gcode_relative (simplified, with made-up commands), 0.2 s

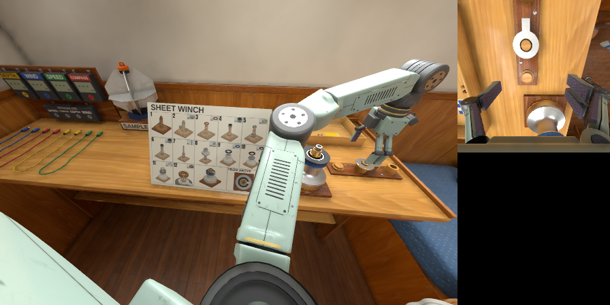R 805 -223 976, -1 -1 -100, -94 -34 1, 111. Base. Camera 232 36 1338, 67 31 -67, 42 -91 0

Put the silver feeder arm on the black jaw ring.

G91 G1 X20.7 Y-30.6 Z-17.7 A0.3 B0.2 C0.0 S111.2
